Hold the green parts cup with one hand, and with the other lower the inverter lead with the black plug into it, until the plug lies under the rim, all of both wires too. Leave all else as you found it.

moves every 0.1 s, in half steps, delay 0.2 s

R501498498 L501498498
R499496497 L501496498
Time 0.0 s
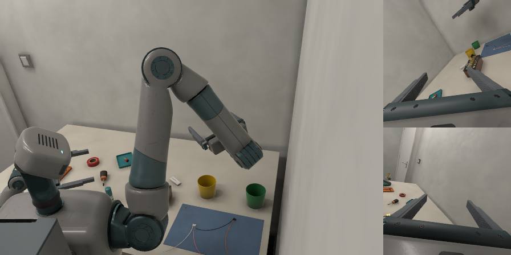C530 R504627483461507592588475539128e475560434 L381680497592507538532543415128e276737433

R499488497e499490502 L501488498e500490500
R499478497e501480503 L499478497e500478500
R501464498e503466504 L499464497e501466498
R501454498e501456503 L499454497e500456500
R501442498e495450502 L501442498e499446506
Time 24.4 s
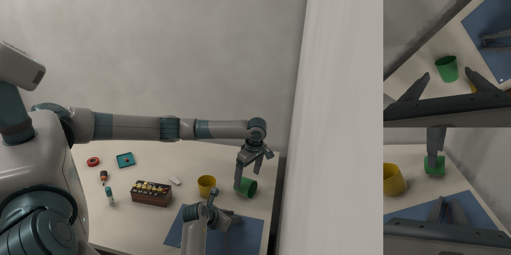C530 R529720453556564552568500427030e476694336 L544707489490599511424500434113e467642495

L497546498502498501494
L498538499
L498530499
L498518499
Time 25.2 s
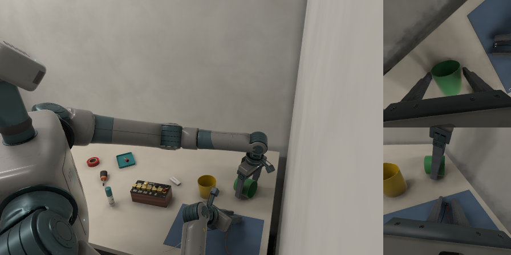C530 R529720453556564552568500427030e476694336 L544720489488598513426500433100e467646490

hold
hold
L498498499500500500487
hold
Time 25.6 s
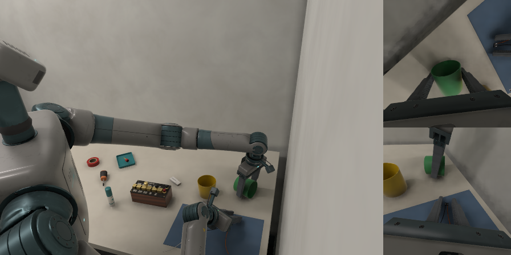C530 R529720453556564552568500427030e476694336 L544720489488598513426500433082e467646490

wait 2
L498498499500500500491
hold
L498496499
L500488497495502496500
L501478496490502490500
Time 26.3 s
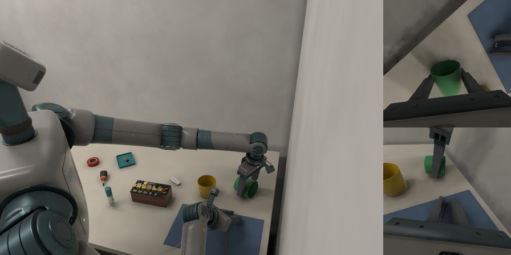C530 R529720453556564552568500427030e476694336 L544720489488598513426500433076e467646490

L503470492482504484500e471502544
L507468488475504480500e465504549
L509472485470506477500
L511480483465506473500
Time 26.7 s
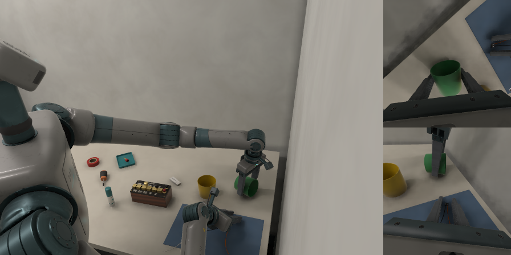C530 R529720453556564552568500427030e476694336 L544717488494600507425500434076e463647497

L509486482465506473500
L509488482464506472500
L512486481465506473500
L512486481465506473500
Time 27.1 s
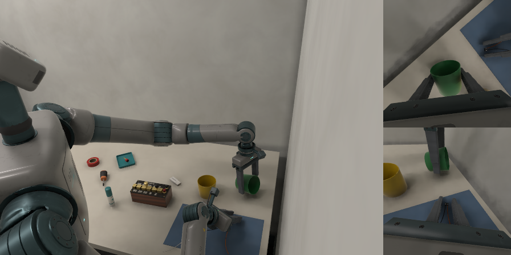C530 R529720453556564552568500427030e476694336 L546714485509599487422499437076e454652504

L512488481466506472500
L512488481465506470500
L512490481465506470500
L512492481464506472500
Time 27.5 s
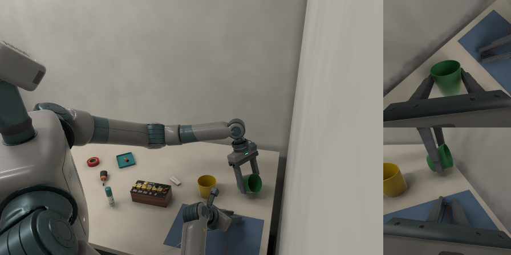C530 R529720453556564552568500427030e476694336 L549712482524591467420500440076e446657508

L510494480465506473500
L510494480466506472500
L513496480466506472500
L512498481466506472500
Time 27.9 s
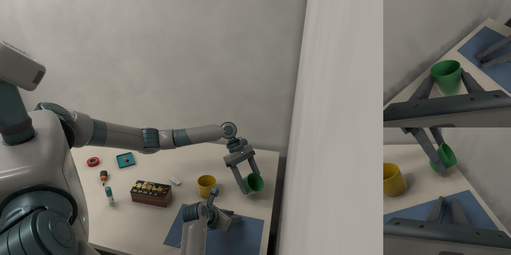C530 R529720453556564552568500427030e476694336 L551711479537577448418501443076e441663507

L511500483466506472500
L509500482466506472500
L507502481465506473500
L509502482465506473500
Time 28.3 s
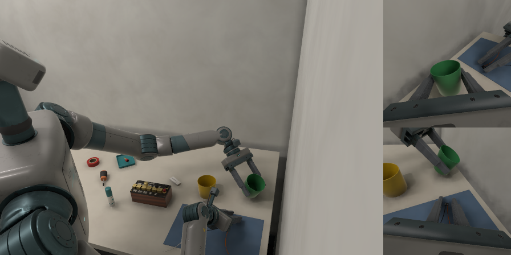C530 R529720453556564552568500427030e476694336 L553711476546558432416504446076e439669503

L509502482467504474500
L507502485471504475500
L504500488479504481500
L503498490485504486500
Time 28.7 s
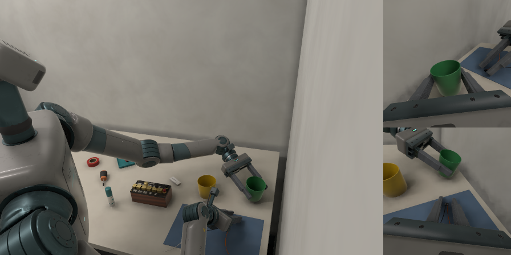C530 R529720453556564552568500427030e476694336 L555711473550535421415506448076e443671496

L502498494491502493500
L499498494
hold
hold
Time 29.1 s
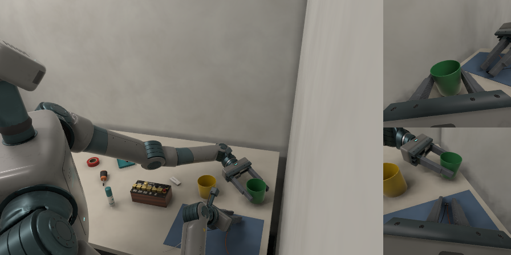C530 R529720453556564552568500427030e476694336 L555712472551523417414509449076e447669493

hold
hold
R498500499500500500494 L498504499
R498500499500500500470 L498508499
L497510498
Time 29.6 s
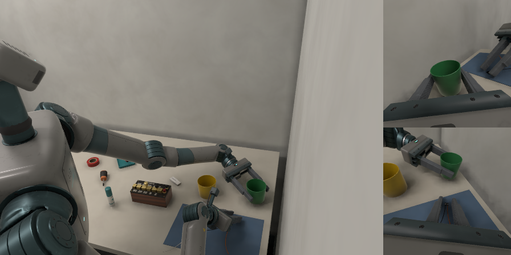C530 R529720453556564552568500427024e476694336 L555712472551523417414508449076e447669493

R500496497 L497508498
R500482497 L497506498
R500462497500502500500e505496509 L498504496
R501438498504504501500
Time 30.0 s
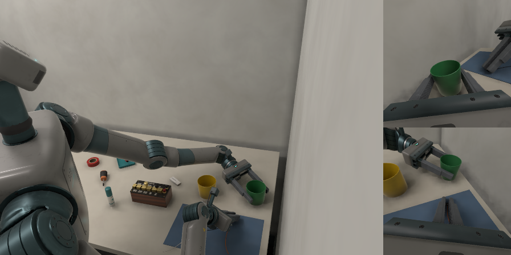C530 R529720453556564552568500427011e476694336 L555714472551523417414508449076e449668493

R503422500509510502500
R509402502516518502500
R512388504522526504500e491500544
R515376504529532505500
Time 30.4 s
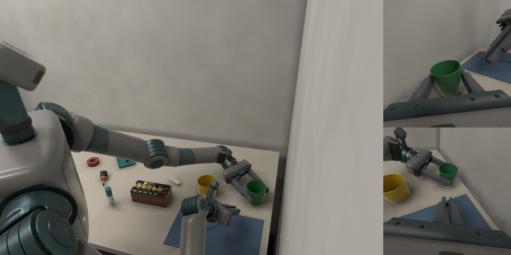C530 R529708453558562552564504423011e478693339 L555714472551523417414508449076e450668493

R516372502531536506500
R514370501532536504500
R517372501531536506500e490490578
R525382504529536505500e491486584
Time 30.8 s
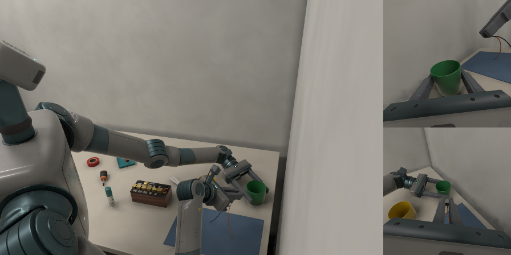C530 R532686454566556550548520415011e475693349 L555714472551523417414508449076e450667493

R535396510529536505500
R549418518530536503500
R560442524530536503500
R571464529529536505500
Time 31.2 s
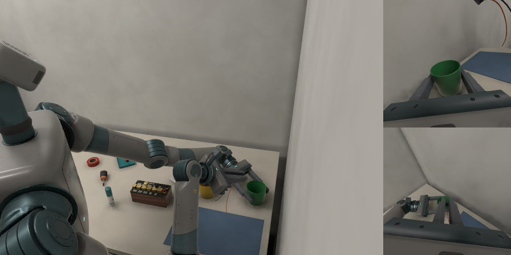C530 R537668456574550545528537412011e474690363 L556714472551523417414508449076e449668493

R581480532529536505500
R587492537529536505500
R589500538529534505500e512462557
R583502536528530504500e528458542
